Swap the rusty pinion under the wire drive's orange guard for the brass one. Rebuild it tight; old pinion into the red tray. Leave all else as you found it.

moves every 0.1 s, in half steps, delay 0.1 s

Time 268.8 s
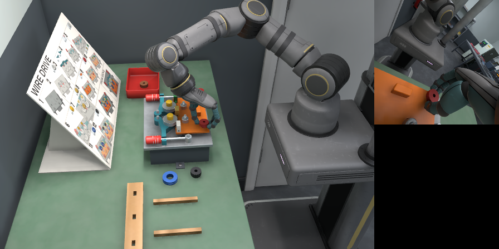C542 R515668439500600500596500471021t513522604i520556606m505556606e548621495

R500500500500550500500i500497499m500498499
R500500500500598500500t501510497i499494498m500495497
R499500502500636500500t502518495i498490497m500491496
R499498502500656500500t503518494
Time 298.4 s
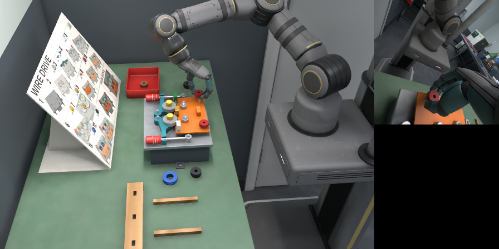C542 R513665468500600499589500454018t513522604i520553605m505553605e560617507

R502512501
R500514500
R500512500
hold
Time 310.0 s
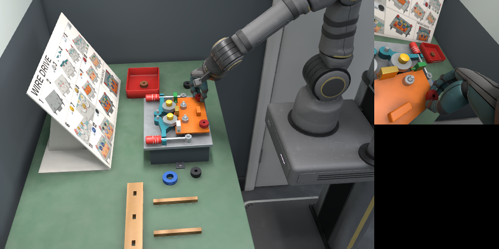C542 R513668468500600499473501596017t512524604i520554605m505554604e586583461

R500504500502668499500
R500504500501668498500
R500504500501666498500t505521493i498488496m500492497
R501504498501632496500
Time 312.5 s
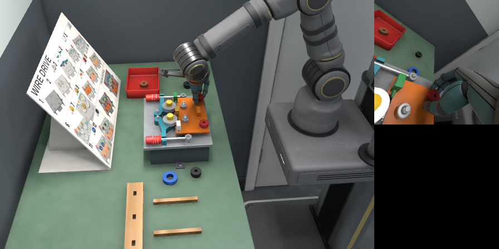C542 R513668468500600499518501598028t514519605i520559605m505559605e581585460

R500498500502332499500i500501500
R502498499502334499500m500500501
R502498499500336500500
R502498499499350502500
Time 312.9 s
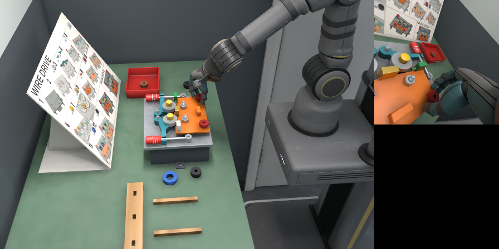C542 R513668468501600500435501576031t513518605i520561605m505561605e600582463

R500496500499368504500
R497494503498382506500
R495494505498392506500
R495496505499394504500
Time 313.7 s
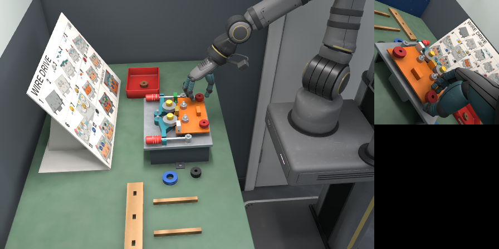C542 R513666468499600501410499457031t513517605i520561605m505561606e606591495

R500512500499338498500
R500512500501334498500
R500510500501332498500
R500506500501332498500
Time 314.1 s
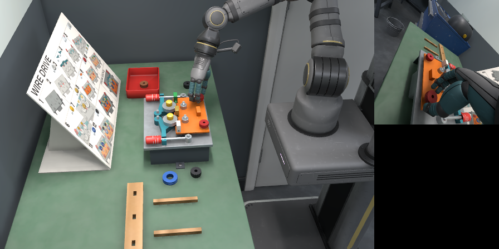C542 R513667468499600500473500404031t513517605i520561605m505561606e589608515

R498504499501332498500
R498502499501332498500
R498500501500334500500e372538446
R498498501500368500500e409512446
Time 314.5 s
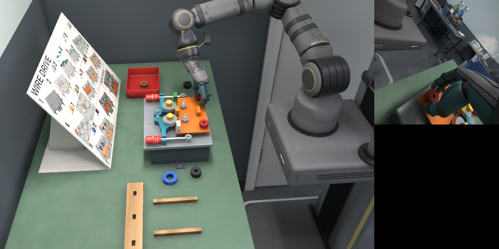C542 R513668468500600499558500419031t513517605i520561605m505561606e566619513

R498496499502418501500
hold
R500496500502486501500
hold
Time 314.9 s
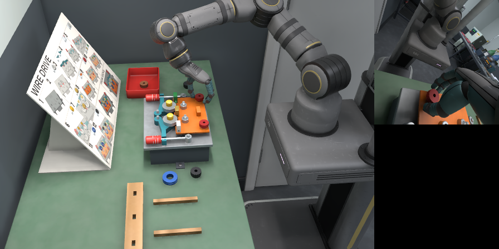C542 R513668468500600500588500453031t513517605i520561605m505561606e560619508

hold
Rt500502500i500498500m500498500
Rt500506500i500494500m500494500
hold
Rt500505500i500494500m500494500
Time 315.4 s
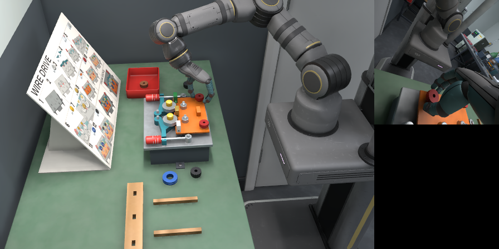C542 R513668468500600500589500454025t513520605i520558606m505558606e560619508

Rt499500500i500494500m500494500
R500498500500508500500t500501500i500498500m500499500
R499498502500548500500t500509498i499496499m500496498
R498500501500596500500t501518494i498493497m500493496
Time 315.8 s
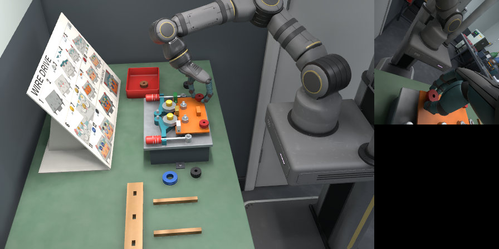C542 R513668468500600500588500452021t513520605i521554606m505554606e561618509

R499500502500636500500t502523492i498490496m500490495
R500498500500656500500
R500498500498664499500t503521493i498489497m500489496e641434516
R500498500498668499500
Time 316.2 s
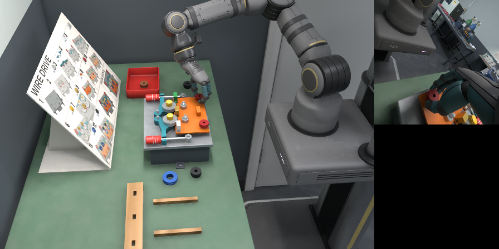C542 R513668468500600501539501408018t512523604i520554605m505554605e577612514

R500498500498668499500
R500498500498670501500
R500496500498668501500
R499498502498666501500
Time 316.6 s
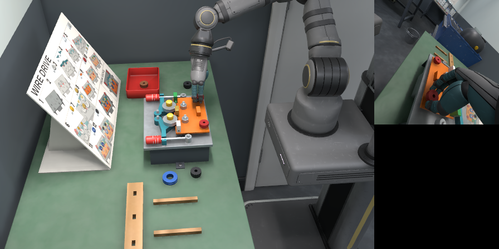C542 R513668468500600501453501412018t512523604i520553606m506554606e599597505

R499502502498650501500t504522492m499489495e568414338
R499506502498634499500e542438350
R500506500498618499500e522458369
R500506500498610499500
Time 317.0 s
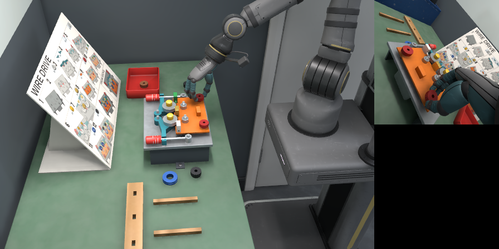C542 R513667468500600501404500472018t513523604i520554606m506554606e608585481

R501506498498606501500e498480396
R501506498498606501500
R501506498500618500500
R498504499500638500500
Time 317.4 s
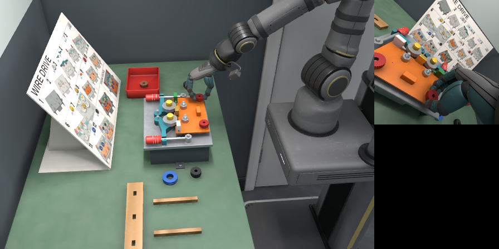C542 R513668468500600500404500528017t513524604i520554606m505554606e606583467

R498504499502654501500t504520494i498488496
R498502499501664502500
R498502499503666503500
R498502499504668501500
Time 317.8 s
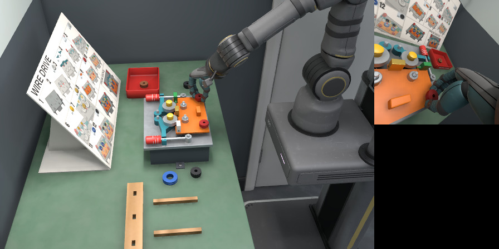C542 R513668468500600499453501588018t513523605i520554605m505553605e591582462

R501504498502668499500
R501504498501668498500
R501504498501668498500
R499504498501666498500t504522492m499490496
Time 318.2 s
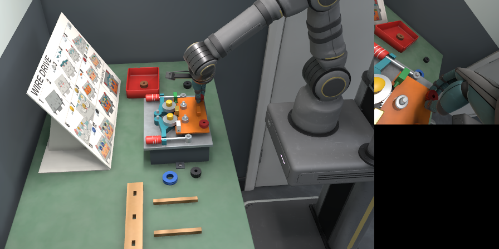C542 R513668468499600500539501592018t513523605i520553605m505553605e572588460

R499502498501632496500
R499502498499584496500
hold
hold
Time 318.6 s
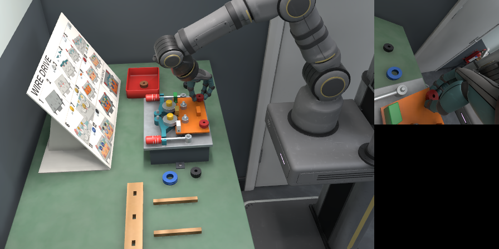C542 R513668468500600501587500549017t514523604i520553605m504553605e563592461

hold
Rt501521493m500491496
R499500502500500500500
hold
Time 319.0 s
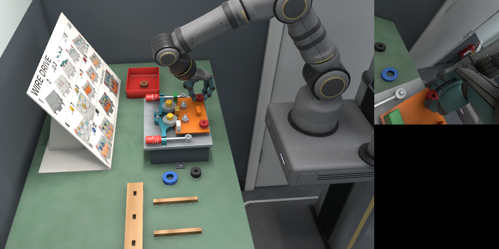C542 R513668468500600501589499545017t514523604i520554605m504553605e563593461

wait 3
Rt501511497i499494498m501495498
R498502499498492499500t501500500i500499500m500499500
R498502499498450499500t500499500i500501500m500501500
R498502499498402499500t500499500i500502500m499502500
R499500498498364499500t500499500i500503500m500502500
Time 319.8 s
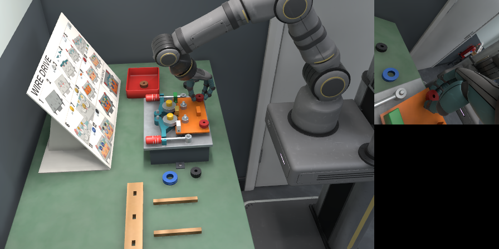C542 R513668468500600500583500555021t514521605i520555606m504554605e565591460

R501498498500344500500t500498500i500503500m500502500
R501498498500336500500t499495500i500506500m501505500
R501498498502334501500t499497500i500504500
R501498498502332501500
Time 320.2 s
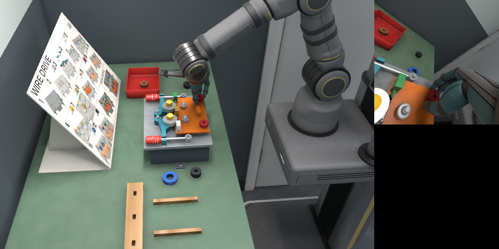C542 R513669468500600499518501598028t514518605i520559606m504558605e581585460

R501498498502332501500m501502500
R502498501500332500500
R502498501500336500500
R502498501499352502500
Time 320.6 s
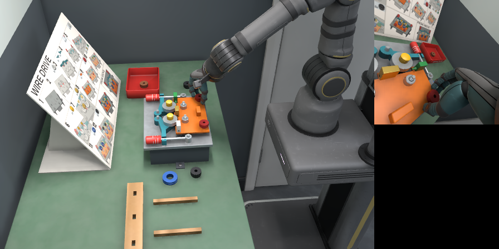C542 R513669468501600500434501575031t513517605i520561606m505561605e600582464

R500496500501372504500
R498494501501386504500
R495494503499394504500
R495496505499396504500
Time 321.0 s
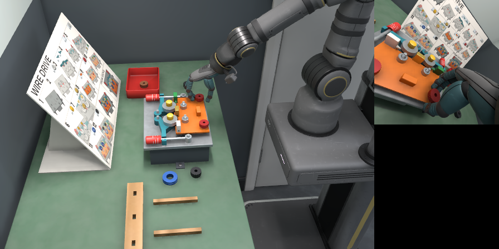C542 R513668467501600500401501515031t513517605i520561606m505561605e608583472

R496500505499396502500e489538642
R497502503500384500500
R499506502501364498500
R500510500501348498500
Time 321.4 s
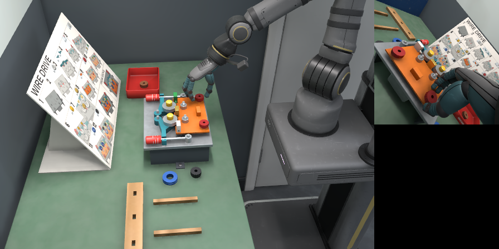C542 R513667468499600500409499459031t513517605i520561606m505561605e606591495

R500512500499338498500
R500512500499334498500
R500510500501332498500
R499508502500332500500
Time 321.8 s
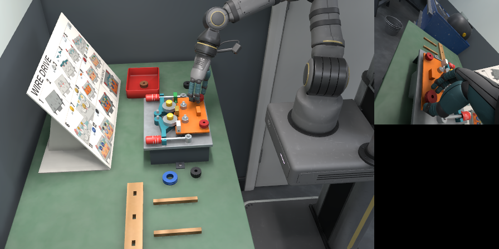C542 R513667468500600500471500404031t513517605i520561606m505561605e589609516

R499504502500332500500
R498502501500334500500
R498500499502334499500e371534443
R498498499502364499500e402512442
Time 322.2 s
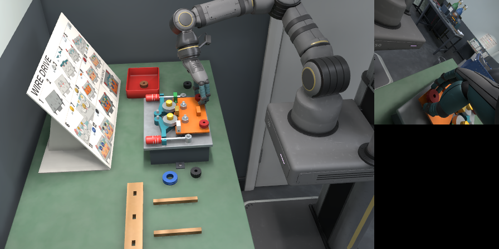C542 R513669468499600499556500417031t513517605i520561606m505561605e567619514

R498496499502412499500
R498494499
hold
hold
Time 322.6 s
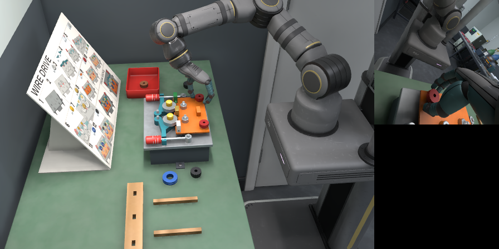C542 R513669468501600500588499453031t513517605i520561606m505561605e559620508

R500498500500498500500
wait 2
Rt499501500i500498500m500499500
Rt499506500i500494500m500495500
hold
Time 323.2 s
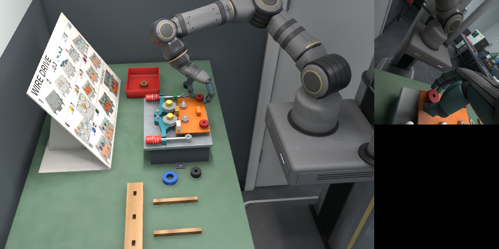C542 R513668468501600500589499454030t513518605i520560606m505561605e559619508

Rt500506500i500494500m500495500
Rt500501500i500494500m500495500
Ri500499500m500495500
R500498500500508500500t501505499i500496499m500498499
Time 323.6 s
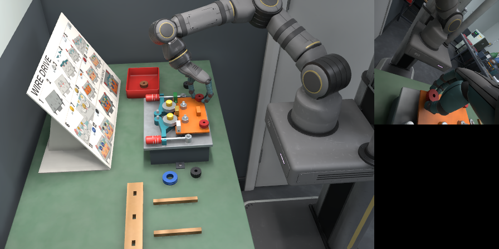C542 R513668468501600500589499454021t512521605i520555606m505555606e559619508

R499500502500550500500t501514497i499493498m500496498
R499500502500598500500t502518495i499491497m500495497
R499500502500636500500
R500498500500656500500t503518495i498490497m500492497e625446535
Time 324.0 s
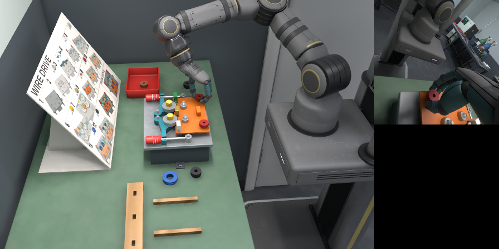C542 R513668468500600500565500424018t511523605i521554606m505555605e567617512

R500498500498664499500t504519494i498489497m499491497
R500498500498668499500t504521493m499490497
R500498500498668501500t505522492i497488496m499490496
R498498499498668501500
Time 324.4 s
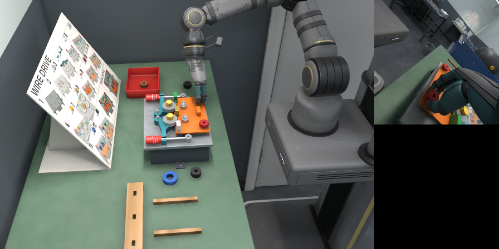C542 R513668468500600501484501401017t511523605i521553606m505554605e588606513

R498498499498668501500
R498498501498666501500
R499502502498650499500e566408330
R499504502498632499500e540434341
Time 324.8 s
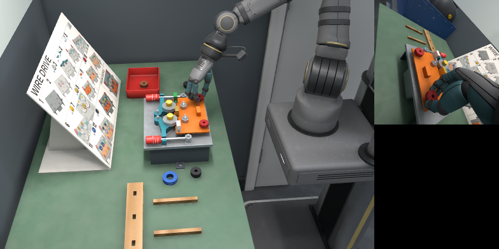C542 R513667468500600501414500449017t513523605i520553606m505553605e605589493

R500506500498618499500e522456361
R500506500498608499500
R500506500498604501500
R500506500498602501500
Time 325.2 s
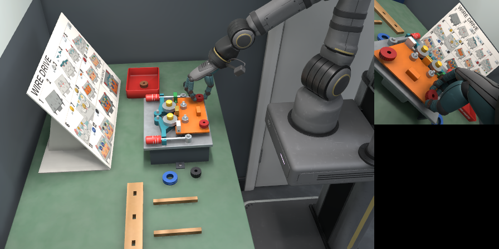C542 R513668468500600500400500507017t513524605i520554606m505553605e608583472

R500506500500614500500
R498504499500634500500t501521492i498486495
R498504499502652501500
R498502499501662502500
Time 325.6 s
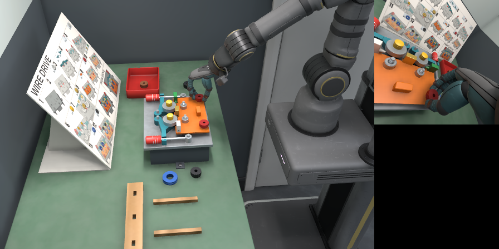C542 R513668468501600499425502567017t513524604i521554606m505554605e601582463

R498502499503666503500
R500502500504668501500
R500502500502668499500
R501502498502668499500t505522493i498489496m500491497e373542487
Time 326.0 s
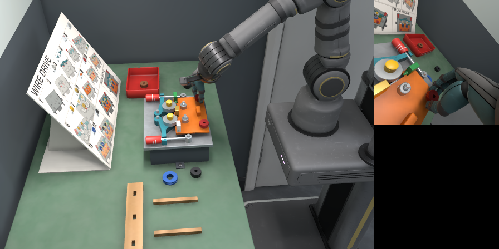C542 R513668468499600499504501600017t510523604i521552605m505554605e581584461

R501504498501668498500
R501504498501668498500
R501502498501638498500
R501502498499590496500
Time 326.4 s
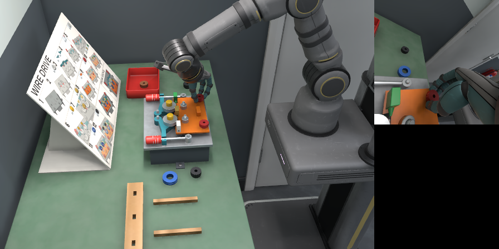C542 R513668468499600500579501561017t511523604i521552605m505554605e566591461

hold
hold
hold
hold
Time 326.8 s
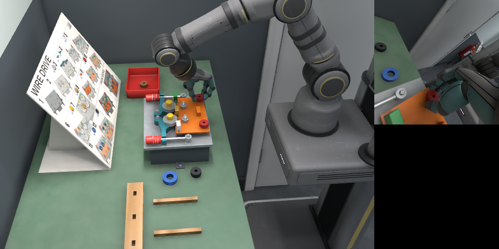C542 R513668468500600500589499545017t512523604i521553605m505553605e563593461

R499500502500500500500
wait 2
R500500500
hold
Rt503513497i498493498m500495498
R498502499t500501500i500499500m500499500
R499502498498476499500t500499500i500501500m500501500
R499504498498430499500t500499500i500502500m500502500
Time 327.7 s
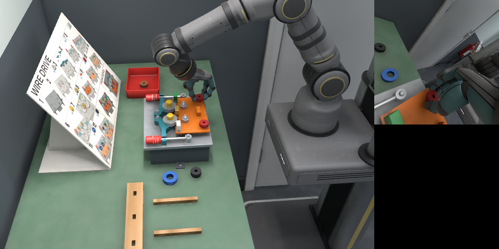C542 R513668468500600501588499547020t511521605i521553606m505554605e563593461

R499502498498384499500t500498500i500502500m500502500
R501500498500354500500t500498500i500502500m500503500
R500496500500340500500t501495500i500506500m500506500
R500496500500336500500t501497500i499506500m500504500
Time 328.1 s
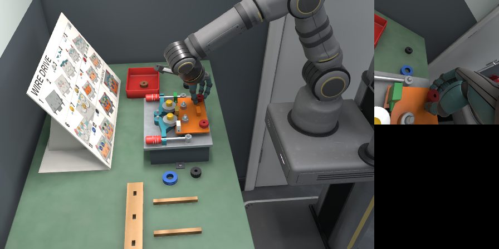C542 R513669468500600500541500591025t511519605i521557606m505558605e573587460

R500496500500334500500i499504500
R501498498502334501500t501500500m501501500
R501500498502332501500
R502500499502332501500
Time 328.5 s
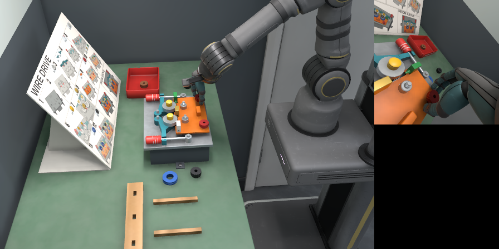C542 R513669468500600500455500589031t513517605i520561606m505561605e593582462

R502500499500342500500
R502498501499360502500
R498496501499378504500
R497494503499388504500
